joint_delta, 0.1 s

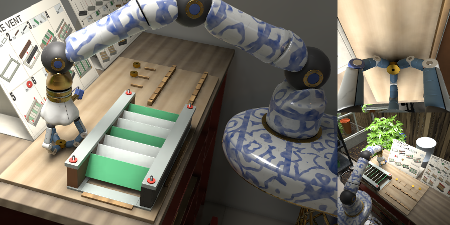R joints -18 60 10 61 -10 60 -117, 617 238 12, 0 0 -100, -82 57 0, 20, tips 0 -19 132, 15 9 131, -16 9 132. Torso joints 535. Camera 147 1092 707, 19 -84 -51, -96 -28 9

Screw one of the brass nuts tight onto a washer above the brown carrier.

R500499500500500501500485t500506496i493495496m507495495
